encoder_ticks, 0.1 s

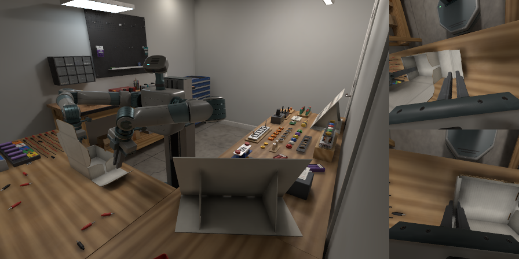R joints 101 28 -97 103 -82 86 -106, 586 -102 34, 2 -1 -100, 1 100 -1, 9. L joints 116 55 -112 101 -55 70 -142, 585 250 112, 0 -45 -89, 1 89 -45, 12. Torso joints 586. Base. Camera 1008 987 569, -75 -55 -36, -59 81 -1
3192,2371,946,3218,1112,3029,843,9,3369,2673,779,3199,1424,2843,433,12,586,0,0,2048

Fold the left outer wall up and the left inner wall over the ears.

3173,2371,936,3214,1101,3016,839,4,3277,2725,774,3163,1456,2789,306,5,585,0,0,2048
